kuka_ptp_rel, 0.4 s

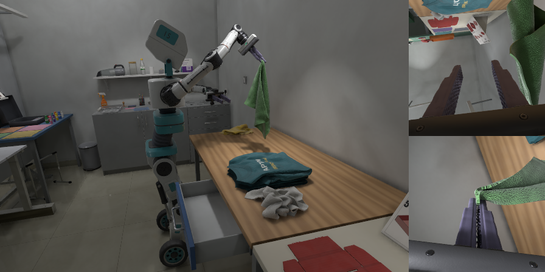R joints 125 4 -81 39 -118 108 151, 636 -195 1381, 54 -40 -74, -57 47 -68, 3. L joints 84 49 -89 123 95 -11 -10, 428 -67 1139, 23 -95 -20, 97 24 0, 49. Torso joints 395. Base. Camera -79 -1556 1381, 22 93 -29, 97 -24 -5

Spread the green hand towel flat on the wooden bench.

R: PTP_REL {A1 -0.02, A2 0.07, A3 0.01, A4 0.15, A5 0.01, A6 0.03, A7 0.08}
R: GRIP(5.0)
L: PTP_REL {A1 0.73, A2 0.57, A3 0.82, A4 -1.76, A5 -3.22, A6 -6.19, A7 4.37}
